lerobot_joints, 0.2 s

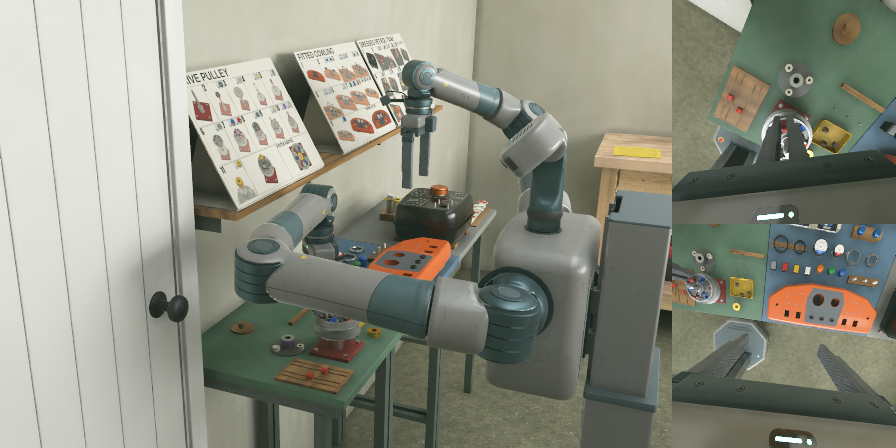R joints 149 63 -113 108 -56 111 -133, 432 -404 1154, 0 0 -100, 0 -100 0, 128. L joints 95 10 -84 98 -84 96 -54, 545 -51 915, 0 0 -100, 61 -79 0, 11. Torso joints 580. Camera -115 1371 1632, 38 -87 -31, -92 -40 0
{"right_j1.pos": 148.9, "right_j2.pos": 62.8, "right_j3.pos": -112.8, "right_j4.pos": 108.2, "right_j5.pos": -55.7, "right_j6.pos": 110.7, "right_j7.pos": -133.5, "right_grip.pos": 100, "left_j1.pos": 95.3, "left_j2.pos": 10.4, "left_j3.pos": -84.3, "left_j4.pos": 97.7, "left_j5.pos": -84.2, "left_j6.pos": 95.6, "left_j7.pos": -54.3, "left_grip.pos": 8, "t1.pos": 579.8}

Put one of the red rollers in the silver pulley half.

{"right_j1.pos": 148.9, "right_j2.pos": 62.8, "right_j3.pos": -112.8, "right_j4.pos": 108.2, "right_j5.pos": -55.7, "right_j6.pos": 110.7, "right_j7.pos": -133.5, "right_grip.pos": 100, "left_j1.pos": 94.9, "left_j2.pos": 10.4, "left_j3.pos": -84.5, "left_j4.pos": 97.8, "left_j5.pos": -84.6, "left_j6.pos": 95.3, "left_j7.pos": -54.2, "left_grip.pos": 0, "t1.pos": 579.8}
